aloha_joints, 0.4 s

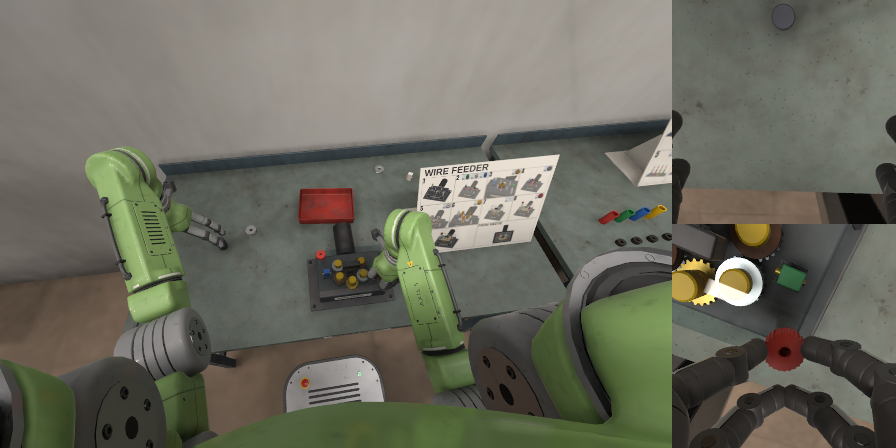R joints -4 -61 82 83 132 132 -158, 333 -181 131, -1 0 -100, 39 -92 0, 19, tips 18 -17 145, 18 18 145, -18 5 146, -18 -5 146. L joints 16 -22 92 43 120 148 -166, 468 311 222, 0 0 -100, 0 -100 0, 126, tips 18 74 147, 18 -74 147, -18 -74 147, -18 74 147. Torso joints 834. Base. Head -8 58. Camera 103 -9 816, 52 -8 -85, -14 -99 0
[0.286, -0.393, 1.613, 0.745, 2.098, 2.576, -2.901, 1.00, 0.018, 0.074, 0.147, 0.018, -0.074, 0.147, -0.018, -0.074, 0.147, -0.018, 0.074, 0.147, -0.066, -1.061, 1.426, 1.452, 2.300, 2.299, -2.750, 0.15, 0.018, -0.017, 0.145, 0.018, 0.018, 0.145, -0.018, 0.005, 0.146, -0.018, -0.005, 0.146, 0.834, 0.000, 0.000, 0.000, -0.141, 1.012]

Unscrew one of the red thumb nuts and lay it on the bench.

[0.285, -0.387, 1.621, 0.734, 2.092, 2.584, -2.906, 1.00, 0.018, 0.074, 0.147, 0.018, -0.074, 0.147, -0.018, -0.074, 0.147, -0.018, 0.074, 0.147, -0.067, -1.043, 1.395, 1.485, 2.282, 2.326, -2.695, 0.19, 0.018, -0.020, 0.145, 0.018, 0.021, 0.145, -0.018, 0.008, 0.146, -0.018, -0.007, 0.146, 0.830, 0.000, 0.000, 0.000, -0.143, 1.009]
